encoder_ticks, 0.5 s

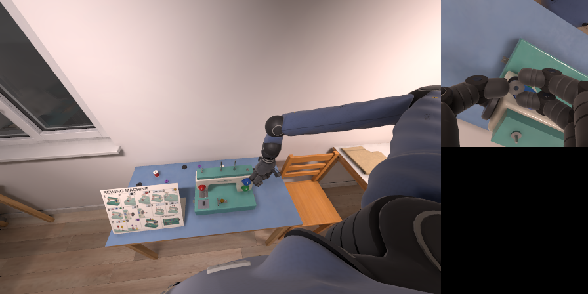R joints 90 71 -113 132 -74 -15 50, 475 -401 1029, -2 0 -100, -18 98 0, 8, tips 0 -18 158, 15 13 160, -15 13 160. Torso joints 928. Base. Head -20 45. Camera 131 -37 1746, 66 -24 -71, -34 -94 0
3074,2851,763,3555,1210,1881,2612,8,0,-18,158,15,13,160,-15,13,160,928,0,0,2048,1820,2559

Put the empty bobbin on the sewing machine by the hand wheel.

3154,2745,753,3451,1187,1989,2449,0,0,-14,156,15,10,158,-15,9,158,928,0,0,2048,1821,2559
